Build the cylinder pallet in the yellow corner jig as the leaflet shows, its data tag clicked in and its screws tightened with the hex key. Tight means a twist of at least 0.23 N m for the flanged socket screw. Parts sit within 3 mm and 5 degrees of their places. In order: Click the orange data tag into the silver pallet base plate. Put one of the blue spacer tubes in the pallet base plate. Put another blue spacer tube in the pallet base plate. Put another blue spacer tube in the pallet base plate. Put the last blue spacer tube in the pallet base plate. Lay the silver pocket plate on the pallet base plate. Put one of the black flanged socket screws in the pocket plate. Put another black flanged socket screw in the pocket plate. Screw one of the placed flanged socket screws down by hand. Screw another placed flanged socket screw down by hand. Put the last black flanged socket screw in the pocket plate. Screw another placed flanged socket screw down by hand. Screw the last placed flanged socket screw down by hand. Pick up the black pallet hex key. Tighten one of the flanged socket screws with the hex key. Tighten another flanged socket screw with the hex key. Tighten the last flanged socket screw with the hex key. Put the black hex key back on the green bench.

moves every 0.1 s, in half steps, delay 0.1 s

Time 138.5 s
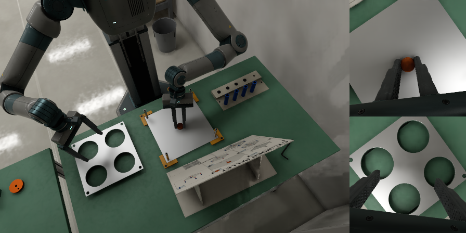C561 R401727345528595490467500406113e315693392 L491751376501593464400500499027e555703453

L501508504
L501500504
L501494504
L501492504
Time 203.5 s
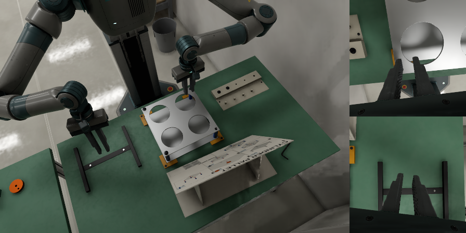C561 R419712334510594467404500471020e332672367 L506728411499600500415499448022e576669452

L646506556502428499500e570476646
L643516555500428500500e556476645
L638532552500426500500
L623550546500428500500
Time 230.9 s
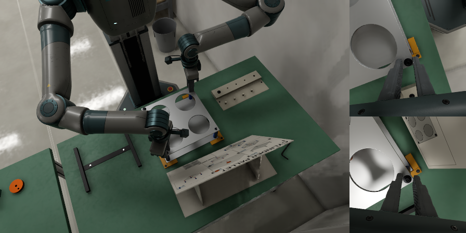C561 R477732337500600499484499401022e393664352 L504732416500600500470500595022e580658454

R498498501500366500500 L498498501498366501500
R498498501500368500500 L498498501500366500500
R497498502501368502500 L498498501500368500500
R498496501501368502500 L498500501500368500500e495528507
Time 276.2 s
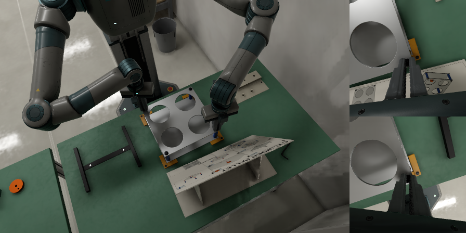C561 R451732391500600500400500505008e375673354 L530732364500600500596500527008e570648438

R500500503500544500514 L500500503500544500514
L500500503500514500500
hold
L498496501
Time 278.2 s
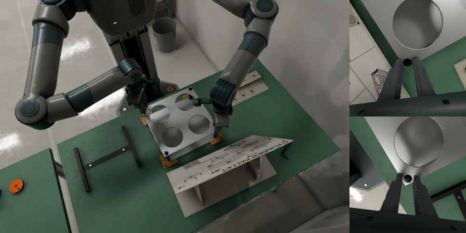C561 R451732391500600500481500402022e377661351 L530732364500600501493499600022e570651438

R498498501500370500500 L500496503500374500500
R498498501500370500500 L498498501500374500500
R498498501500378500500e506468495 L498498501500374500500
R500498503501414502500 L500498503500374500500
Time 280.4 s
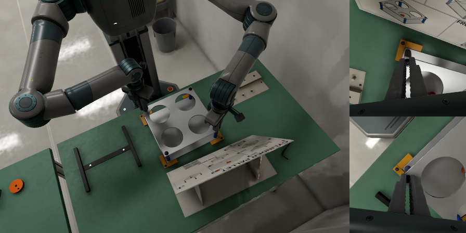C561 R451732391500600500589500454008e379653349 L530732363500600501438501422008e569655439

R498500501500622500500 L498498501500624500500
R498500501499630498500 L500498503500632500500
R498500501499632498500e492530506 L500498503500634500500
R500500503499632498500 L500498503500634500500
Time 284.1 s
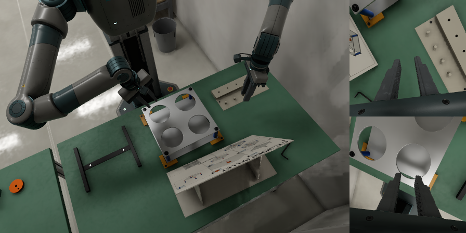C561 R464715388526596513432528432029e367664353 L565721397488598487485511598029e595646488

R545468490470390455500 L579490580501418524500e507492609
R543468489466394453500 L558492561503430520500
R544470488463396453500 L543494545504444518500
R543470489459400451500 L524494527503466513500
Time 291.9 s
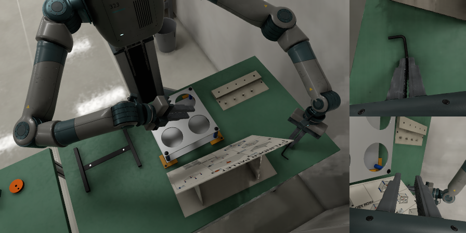C561 R503694363572559535554420526029e372673338 L609753350480596479426500568005e589664440

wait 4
L495496504
hold
hold
hold
L502478506
L504460515
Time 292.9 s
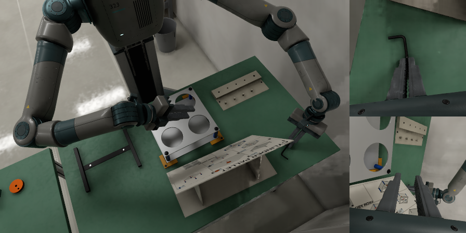C561 R503694363572559535554420526029e372673338 L608753351480596479427500568005e589664441

L497434535
L485420558498500501500
L463416585497502505500
L443422606494508512500
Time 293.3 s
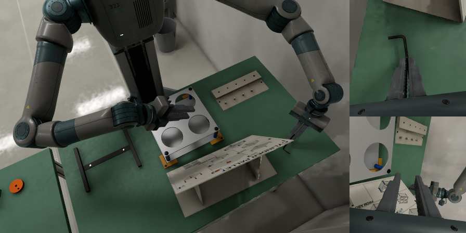C561 R503694363572559535554420526029e372673338 L608744355481596478426500568005e595659449

L431426616491512517500
L424428616489516524500e530476632
L413428609487518526500e521474626
L400428599485520527500
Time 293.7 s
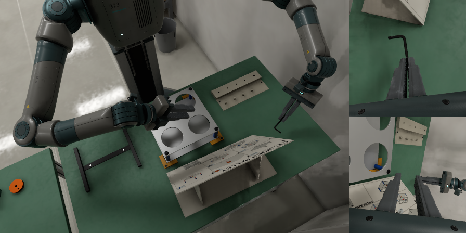C561 R503694363572559535554420526029e372673338 L600733372474593475429499571005e603653475

L380432574485520527500
L365438548484520528500
L352448513484518528500
L346458486483518526500
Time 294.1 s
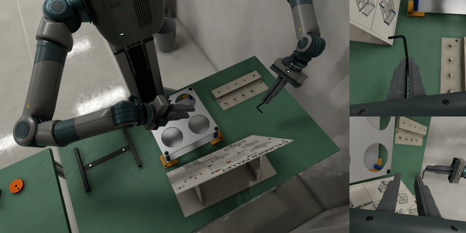C561 R503694363572559535554420526029e372673338 L579719388456585470439496579005e605649493

L346464466483518526500
L346468456481516525500e496526450
L348468452480516526500e495528445
L350470453479514525500e493528439
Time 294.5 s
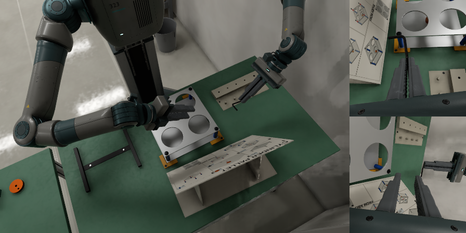C561 R503694363572560535554420526029e372673338 L553713384441574468448496586005e604652490

L361472457482512522500e491532441
L375476461485510517500
L404480469
L431486478
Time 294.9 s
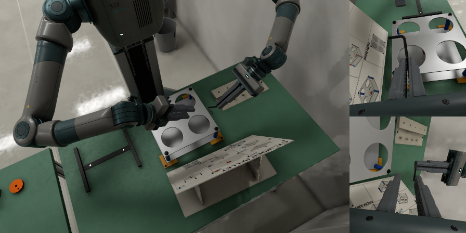C561 R503694363572560535554420526029e372673338 L529709376429562465456499590005e603657480

L461492490
L483496498498500501500
hold
hold
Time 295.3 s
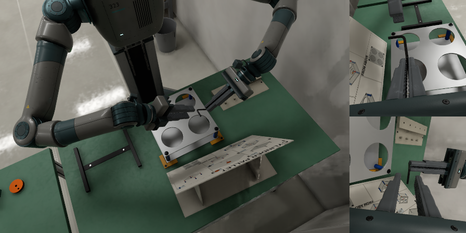C561 R503694363572559535554420526029e372673338 L520707373428560465457500590005e602658474

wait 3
L497498500
hold
hold
B496500500
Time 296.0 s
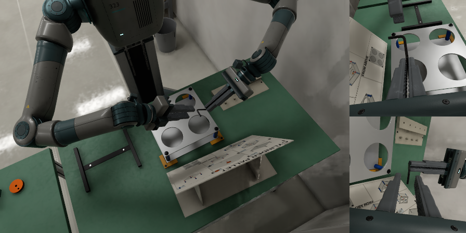C561 R503694363572559535554420526029e372673338 L520707373427559465457500590005e602659474

B483500500
B468499500
B458499500
B459499500
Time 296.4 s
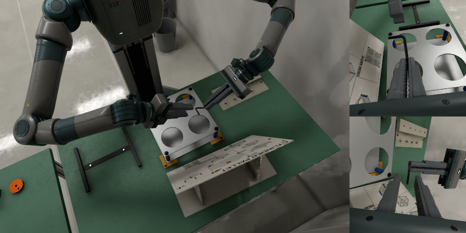C561 R501695367572560535554420525029e368673344 L517708377427559466457499590005e599659481

B469499500
B486499500
hold
hold
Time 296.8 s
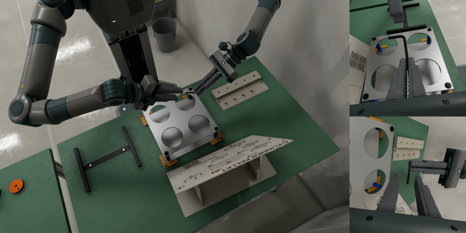C561 R493693382573559534553420526029e362673356 L510706393428559464457501590005e593659492

hold
hold
hold
hold
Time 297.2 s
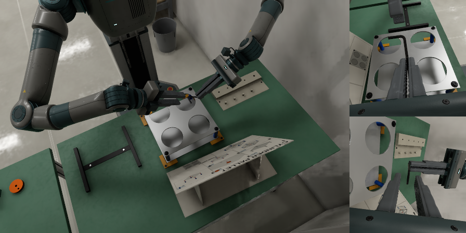C561 R495694379572559535554420525029e363673355 L511707389427559465457500590005e593659491

hold
hold
hold
hold
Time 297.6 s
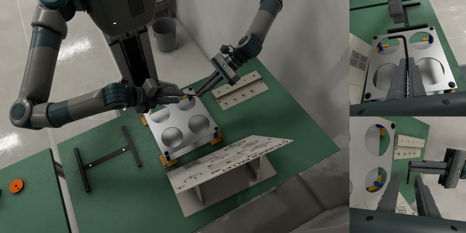C561 R494694380572559535554420526029e363673356 L511707390427559465457500590005e593659492

hold
R510506510499500498495
R525518516
R540530522
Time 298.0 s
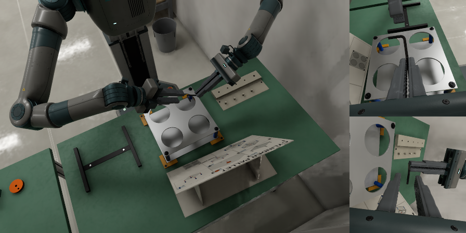C561 R495694380573559535553420526024e363673356 L511707390427559465457500590005e593659492

R545532525
R540532522498500501500
R530526519
R517514512
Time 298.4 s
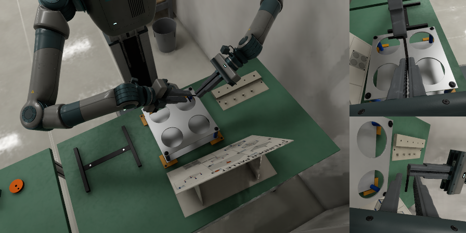C561 R502700384572559535553420526024e370677356 L511707390427559465457500590005e593659492

hold
hold
hold
R497498502500500500476
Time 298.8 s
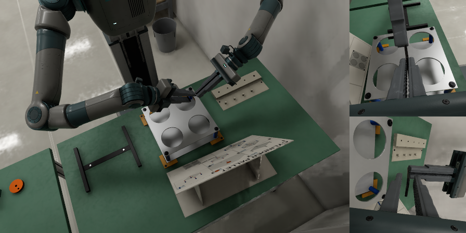C561 R505702385572560534554420526024e373678356 L511707390427559465457500590005e593659492

hold
hold
hold
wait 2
L498498501500500500519
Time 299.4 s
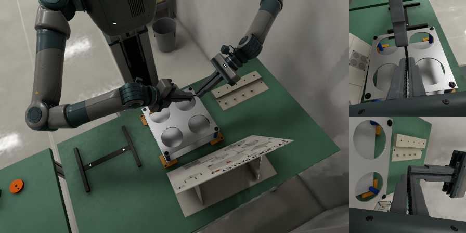C561 R505702385572560534554420526004e373678356 L511707390427559465457500590005e593659492

hold
hold
R498498501
L501494504
L511488507
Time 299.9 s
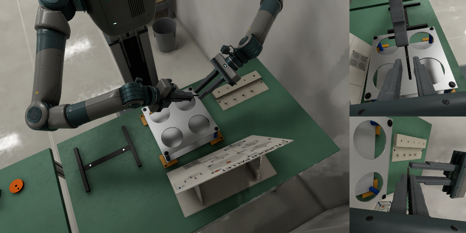C561 R505702385572560535554420526004e373678356 L511707390427559465457500590024e593659492

L524478514
L540472522
R490498503498500504500 L555472531508492497500
R472500504494500512500 L569478535521480494500
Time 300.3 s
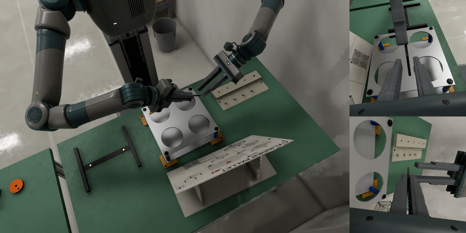C561 R505702385572560535554420526004e373678356 L515704392427559465457500590024e594657495

R451502506487500523500 L581488541538460487503
R431504506483498534500 L591498548553440483500
R413504505478498540500 L599506552559424481503
R398504507479498545500 L606512554559414481500
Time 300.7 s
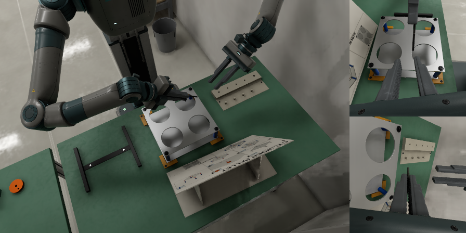C561 R498702386565570531562428531004e372673354 L529702399439570464439487578027e596649504

R387504508478500546500 L609514554554408481500
R378504510478500546500 L609514554547404478500e501464530
R375502510478498546500 L605512552538400477500e501468527
R378500510479498547500 L601510550531398478500
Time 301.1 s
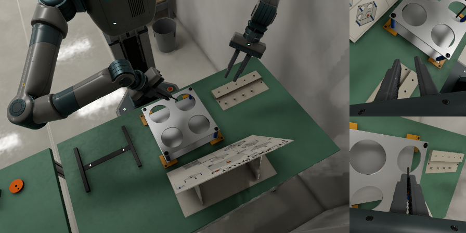C561 R480703387544588520578452539004e370660351 L548705408468588465407477528029e596642513

R387502508479498547500 L593508546523396477500
R401506507479500547500e535442490 L583506541516394475500
R421512504481500543500 L570504537509402475500
R443518502483500536500 L555500528503418478500
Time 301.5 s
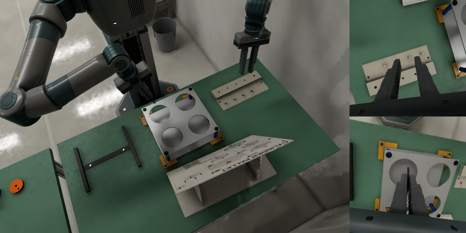C561 R460704389518598508587480544004e371650349 L565706417501595469407490464029e596639516

R464518500490498526500 L535500518499444483500
R481512502494498515500 L516498510500470490500
L504498505
hold
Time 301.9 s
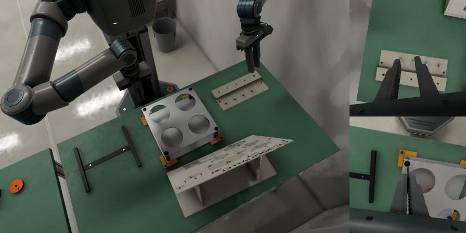C561 R453707389501600500589499545004e378646348 L573707420523594475428499431029e596639513

hold
hold
R495510504499500498500
R493520508498500497500
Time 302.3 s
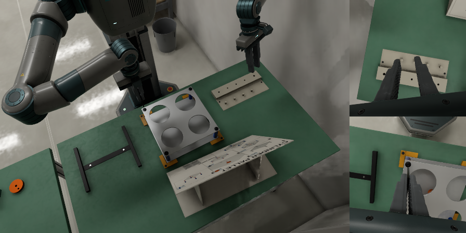C561 R452707389500600500589500546004e378646348 L574707420523594475428500430029e596639513

R493526508
R494522505
R497518502
R497514502
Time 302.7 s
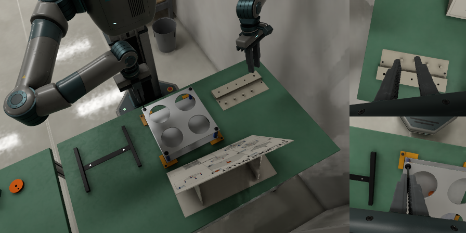C561 R452712390501600499589500546004e378649349 L574707420523594475428500430029e596639513

R498512501
R498510501500506500500
R496508501500532500500
R494504502500560500500
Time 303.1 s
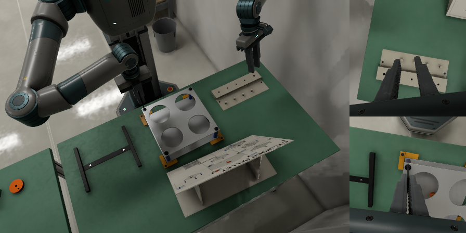C561 R452714390501600499590500543004e378651349 L574707420523594475428500430029e596639513

R494500502500580500500
R494500502500586500500
R494500502502588499500
R494500502502590499500e496506501
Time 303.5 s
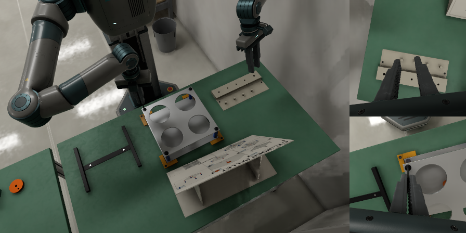C561 R451714390500600498600500505004e378653349 L574707420523594475428500430029e596639513

R494500502502590499500
R494500502502590499500
R495500504502590499500
R495500504500586500500
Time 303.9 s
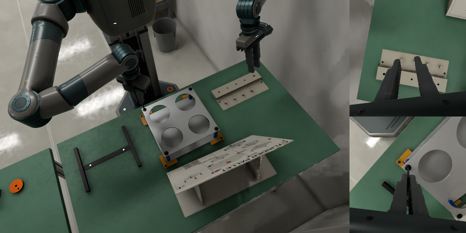C561 R450714390499600499585500447004e377654349 L574707420523594475428500430029e596639513

R495500504500562500500
hold
hold
hold
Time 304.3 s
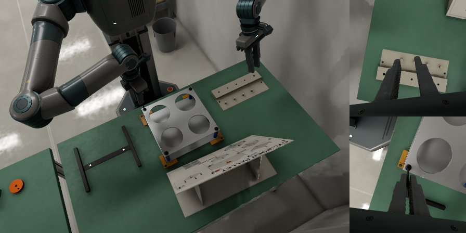C561 R450714390498600500563501423007e377656349 L574707420523594475428500430029e596639513

hold
R498498501499488498500
R498498501499474498500
R500498500499464498500
R500496500499464498500
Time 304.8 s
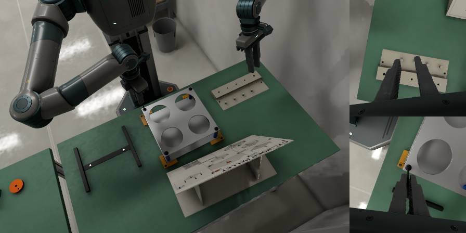C561 R450714390499600499569500427006e378655349 L574707420523594475428500430029e596639513

R500496500499474498500
R498494501
R498490501
R496484501
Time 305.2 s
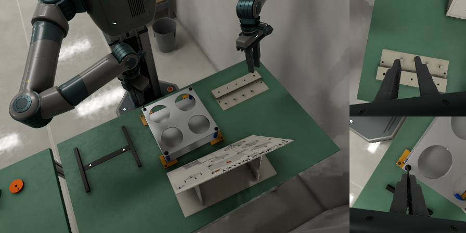C561 R450714390499600499580500439004e378655349 L574707420523594475428500430029e596639513

R496480501
R496478501
R498484501
hold
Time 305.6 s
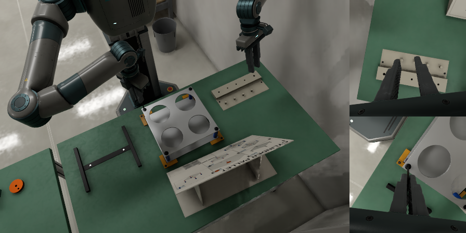C561 R450711390500600498580499440004e377653349 L574707420523594475428500430029e596639513

hold
hold
R501486494500486500500
R506478482501472502500
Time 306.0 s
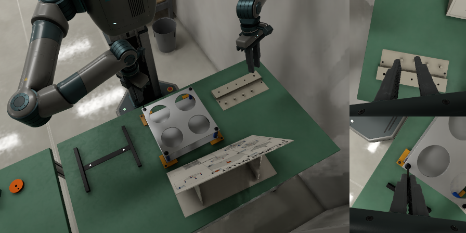C561 R451710390499600498580500440004e378652349 L574707420523594475428500430029e596639513

R521478455503454500500
R534490430503442500500e502482499
R548496403500434500500
R556498387499432498500
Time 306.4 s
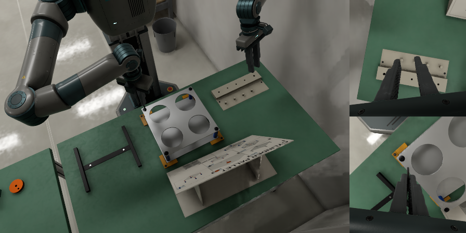C561 R455708381499600500594501466004e378650349 L574707420523594475428500430029e596639513

R561498378499430498500
R562500375499430498500
R563500376498430497500
R560500379498432497500
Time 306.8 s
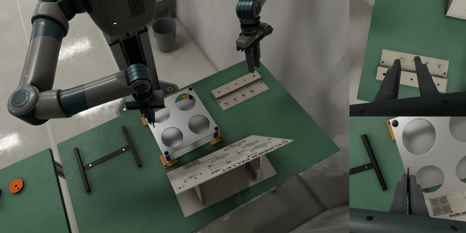C561 R466708360499600501600501508004e382648348 L574707420523594475428500430029e596639513

R556498390498432497500
R547498402498432497500
R537498425496440498500
R526500446497454500500
